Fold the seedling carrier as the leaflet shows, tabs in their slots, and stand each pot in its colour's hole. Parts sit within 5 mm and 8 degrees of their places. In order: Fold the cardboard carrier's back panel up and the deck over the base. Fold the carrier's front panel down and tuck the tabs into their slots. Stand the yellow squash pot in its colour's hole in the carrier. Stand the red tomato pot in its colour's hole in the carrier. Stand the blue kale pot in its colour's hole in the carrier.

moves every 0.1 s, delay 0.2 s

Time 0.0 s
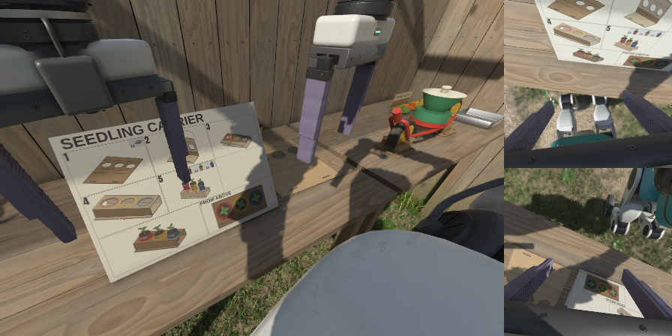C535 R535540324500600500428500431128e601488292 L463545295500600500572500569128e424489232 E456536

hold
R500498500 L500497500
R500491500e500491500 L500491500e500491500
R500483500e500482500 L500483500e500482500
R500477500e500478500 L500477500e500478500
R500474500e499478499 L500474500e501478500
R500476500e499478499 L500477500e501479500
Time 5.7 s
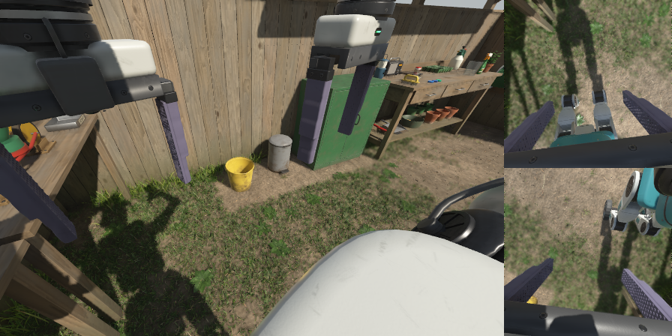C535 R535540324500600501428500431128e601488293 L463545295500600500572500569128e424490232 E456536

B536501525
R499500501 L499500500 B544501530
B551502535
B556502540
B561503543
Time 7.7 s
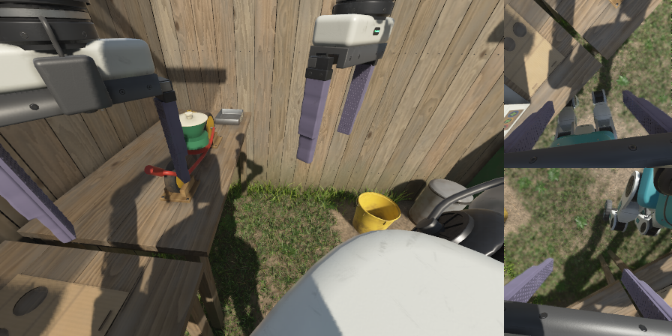C535 R535540324500600500428500431128e602488291 L463545295500600500572500569128e425489231 E456536

hold
L500500500
hold
hold
hold
E504501
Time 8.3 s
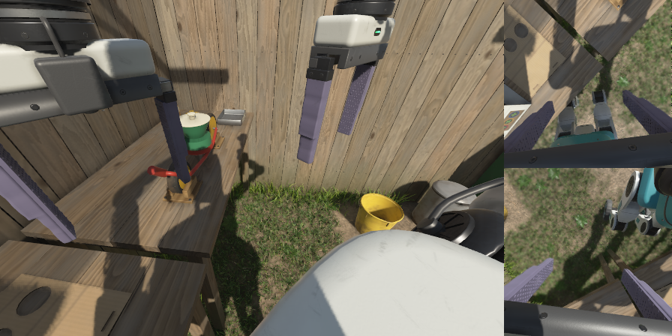C535 R535540324500600500428500431128e601488292 L463545295500600500572500569128e424489232 E456536

E521503
E548507
E580512
E610517
E634521
E649523
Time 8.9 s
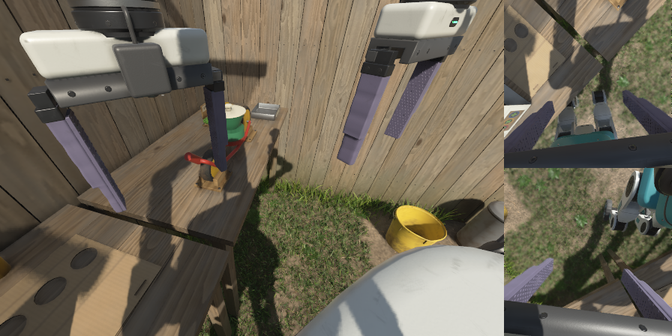C538 R562539311500600500411500455128e615487261 L484544304500600500589500545128e429488255 E473539

E654524
E650523
E636521
E613518
E583513
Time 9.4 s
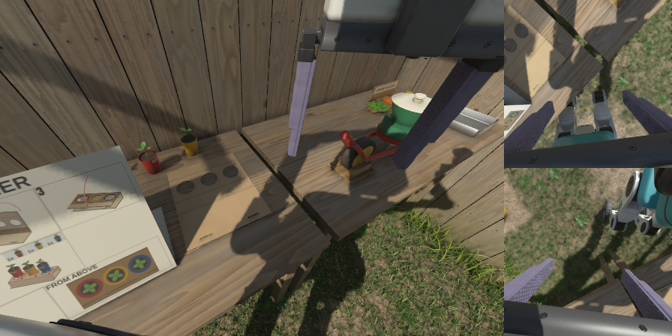C544 R600537250500600500404500527128e606485177 L538542297500600500596500473128e464486298 E515546

E548508
hold
hold
hold
hold
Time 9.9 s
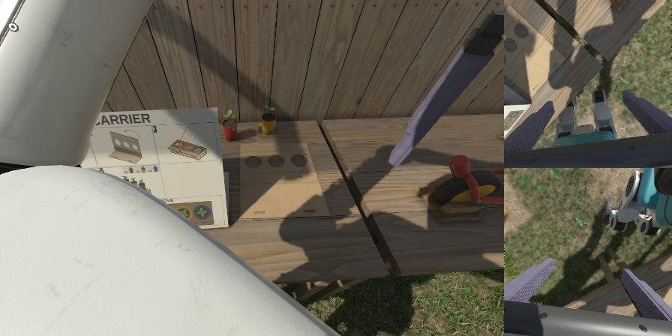C548 R601536215500600500419500559128e581484144 L559541281500600500581500441128e490485308 E536549

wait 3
R500501500
R501502501502502502500
R501504502504505504500
R501507503505507505500
R502509504507509507500
R502511507508510509500
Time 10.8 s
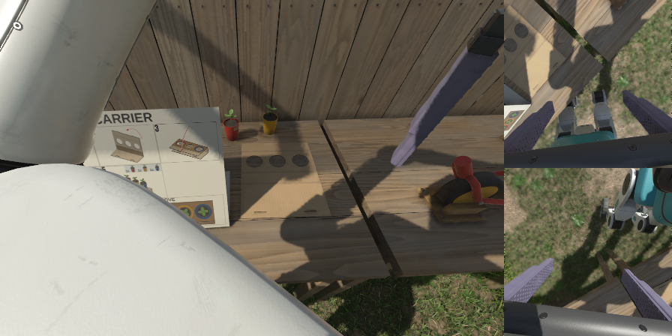C548 R601537215497600503422496562128e581485142 L560541280500600500580500440128e491485308 E536549

R501513509509512511500
R501515511510514514500e512525489
R500516514510514516500e515530490
R499517518510515517500e516531493
R496518522509515519500e516532495
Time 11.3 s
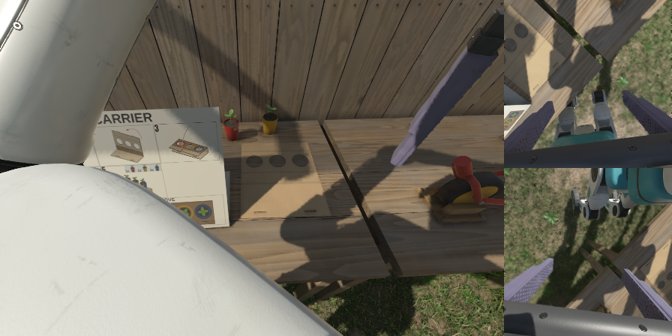C548 R602544220478595524443468576128e588499136 L560541280500600500580500440128e491485308 E536549

R494518524508514521500e518534498
R492518527506514523500e519533502
R490517531504513524500e520532506
R487516533502512524500e521533510
R483515535500510524500e522532515
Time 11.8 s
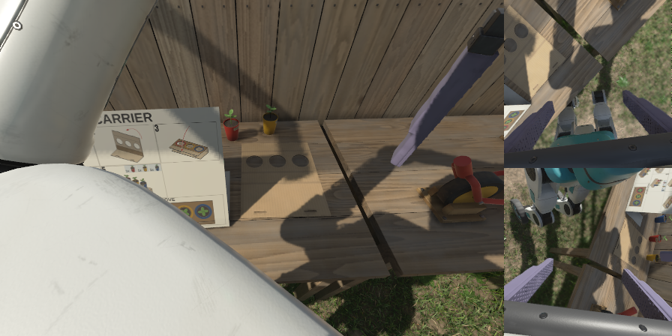C548 R599554233453575547485441579128e598517136 L560541280500600500580500440128e491485308 E536549

R480515535498508523500e521529517
R478514535496507523500e521525521
R476513534493506522500e520520523
R475514531491504520500e518518525
R474514529490503518500e516514526 Le500500500
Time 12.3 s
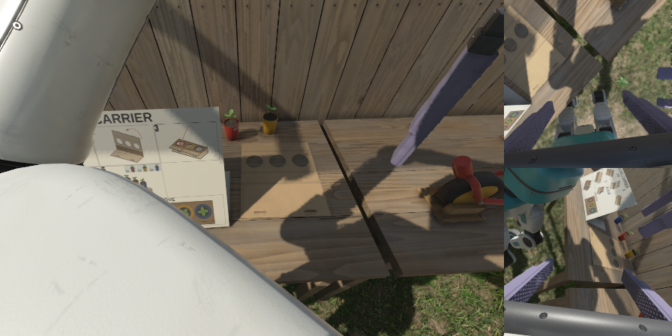C548 R588562253433550554525446581128e610533147 L560541280500600500580500440128e491485308 E536549

R473513527490503515500e515510526
R473513524489502513500e514506527
R475515519488501511500e512503525
R478513516488502509500e509502523
R480512513489502507500e507501519
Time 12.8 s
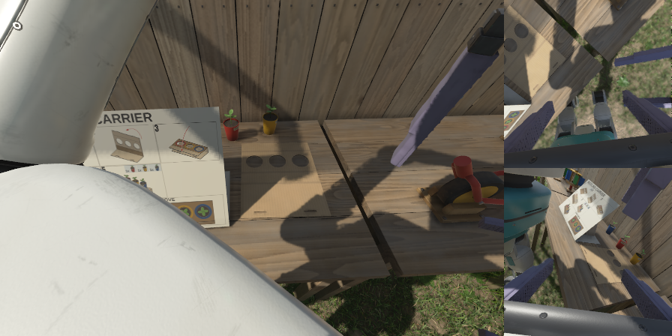C548 R574570268421538549542474587128e618538162 L560541280500600500580500440128e491485308 E536549

R483512510490501506500e506499517
R487510507492501504500e505497516
R490509505494501503500e503498512
R493506504495500502500e503498510
R496504502
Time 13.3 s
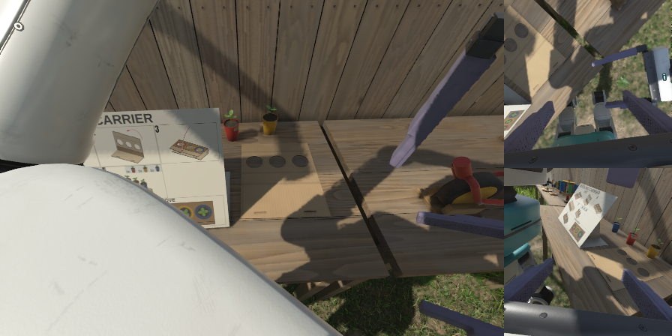C548 R565576274418537543545496589128e621537171 L560541281500600500580500440128e491485308 E536549

R498501501499500500500
hold
R500500500
hold
R500500500500500500490
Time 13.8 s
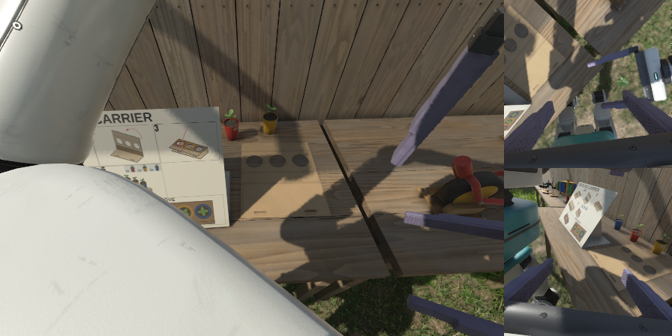C548 R563577275417537542545500589128e622537173 L560541280500600500580500440128e491485308 E536549

R497505505 L497505506500496500500
R493511513500500500472 L494511516500490500495
R488519523e504513524 L490518527500483500500
R484525530500500499478e502525531 L487523535500477500491
R481528533e500528533 L486526539500474500500
R480529535500501500481e497528536 L485527540500474500497
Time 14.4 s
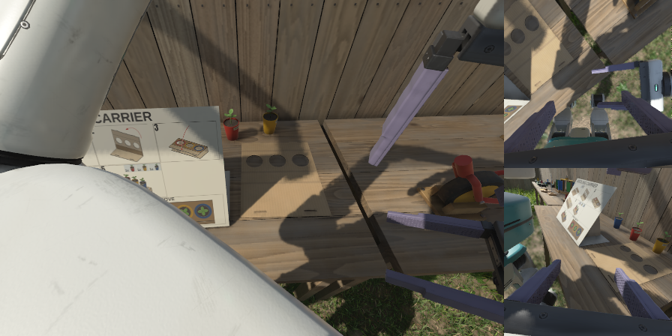C548 R558585284417538542545500589081e623543183 L556548291500600500592500462119e485487314 E536549

R481530535 L485528540500474500500
R481529535500501500483 L485527540500474500496
R481528534 L484528540500474500500
R482528532500501499491 L485528540500474500497e483508513
R486523526 L485527540500474500500e485507510
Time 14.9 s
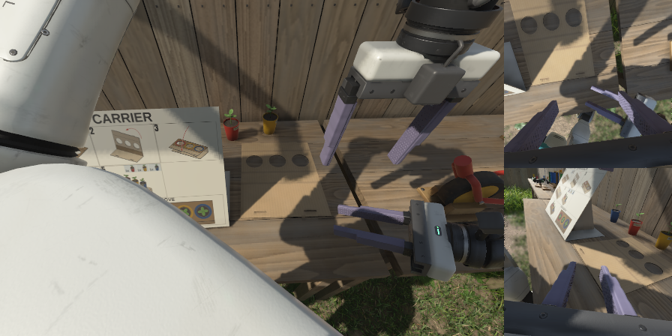C548 R547601303417537542545501589045e620557204 L547563314500600500599500511112e473492325 E536549

R490517519 L485527540501474500496
R494509511 L485527540501473500500
R498503504 L485527541500473500497
L485528540500474500500
R500500500 L485528540500474500496
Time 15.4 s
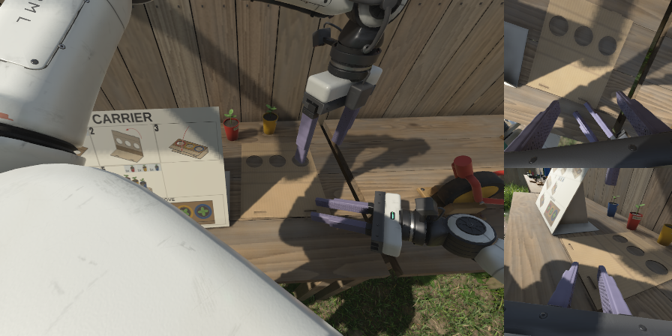C548 R542609312418538542546500589036e616562214 L540577334500600500584500555102e467497329 E536549

L485527541501474500500
L486527540501474500497
L485527540500474500500
L485527540500474500497e496523509
L485527540501475500500e497526509
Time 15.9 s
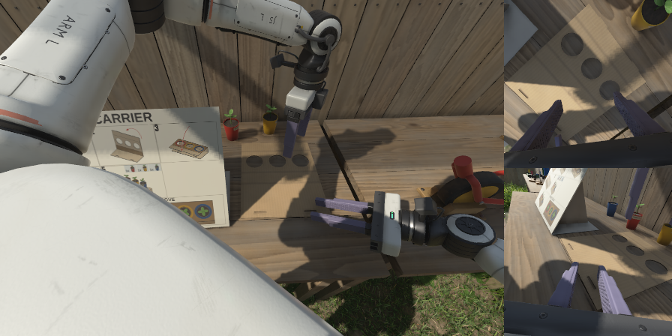C548 R542609313418538543546500589036e616562214 L531594358500600499542501591095e462508336 E536549

L486526538501475500500
L489521531501479500500
L492516523501485500500
L495509513501492500500
L498503505501497500497
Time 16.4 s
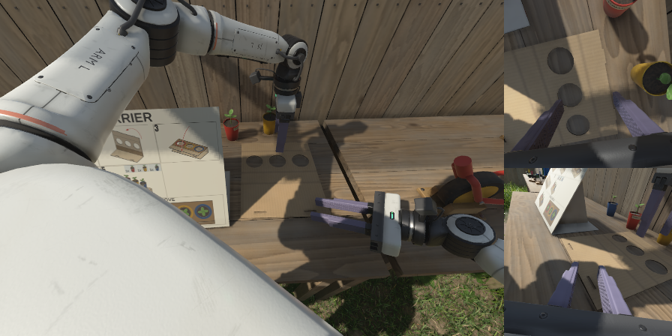C548 R542609313418538543546500589036e616562214 L524607377500600499501501600092e463519339 E536549

L500500501501500500497
L501500500500501500497
hold
L500500499
hold
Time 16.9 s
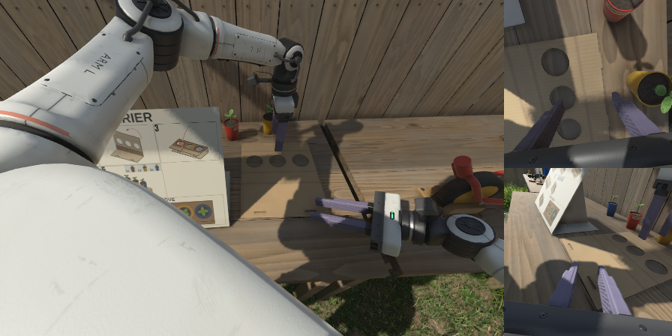C548 R542609313418538543546500589036e616562214 L524608378500600500499500600089e463520339 E536549

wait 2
L500508501
L500516501
L500519501
L501518501
L501515501
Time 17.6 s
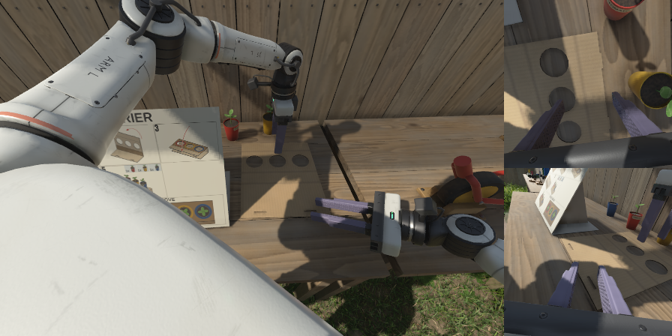C548 R542609312418538543546500589036e616562214 L524612378500600500499500600089e464523339 E536549

L500513500
L500508500
L500505500
hold
hold
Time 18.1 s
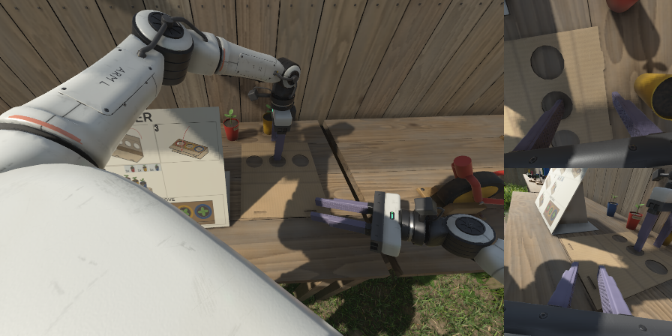C548 R542609313418538543546500589036e616562214 L524619379500600500499500600089e466526339 E536549

L500500500500500500474
hold
hold
hold
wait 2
L500500498
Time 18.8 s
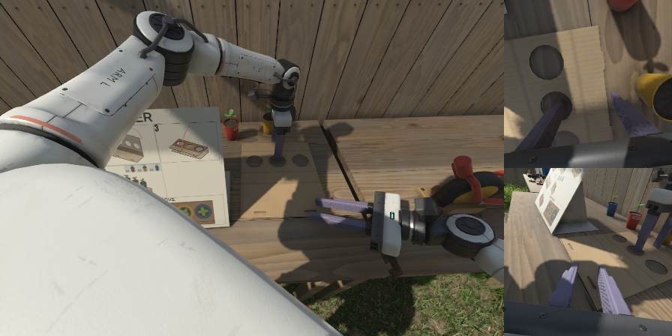C548 R542609313418538543546500589036e616562214 L524620379500600500499500600066e466526339 E536549

L504499490500502500500
R500501500 L509498482500505500497e497501501
R499505500 L513498476500508500500e498499500
R498509501 L514500473500509500500
R497510502 L513500475500509500500
